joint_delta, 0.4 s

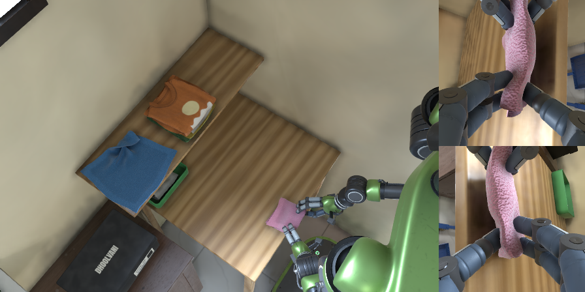R joints -23 -41 111 22 -49 -14, 290 -68 862, 73 53 -43, 50 0 87, 6, tips 0 -14 147, 12 9 148, -12 11 147. L joints -46 -38 110 9 -45 17, 288 21 862, 74 -53 -42, -50 0 -87, 6, tips 0 15 147, 12 -7 148, -12 -8 148. Torso joints 735. Base. Camera 183 499 2493, 28 -34 -90, -81 -58 -4

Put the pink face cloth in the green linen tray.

R541508550499432481494t500517493i500487494m500489496 L564504549529437430494t500483493i500513495m500513494 B500500500
